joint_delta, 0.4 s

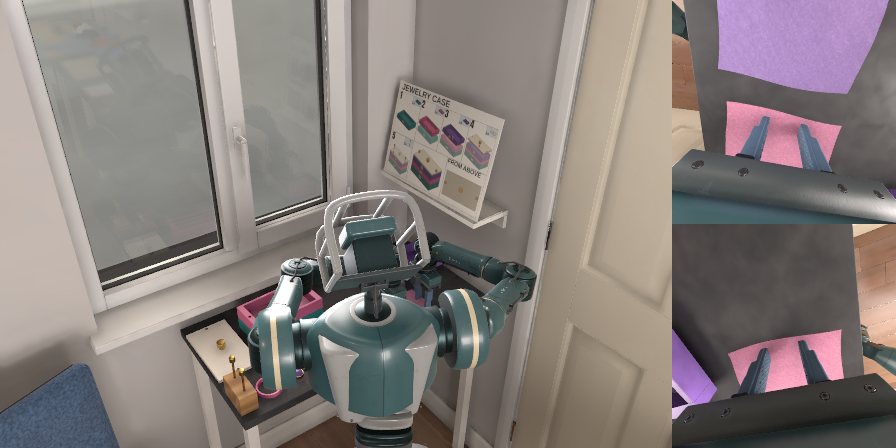R joints 74 46 -79 91 -101 89 112, 502 -247 18, 0 1 -100, -93 -36 0, 40. L joints 85 -11 -96 62 88 -84 5, 453 -129 17, 0 1 -100, 93 36 0, 40. Torso joints 257. Base. Camera -988 188 1240, 85 -9 -52, -13 -99 -2

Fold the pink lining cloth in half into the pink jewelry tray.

R494499498497496493498500 L494499497497496504499500 B500500500
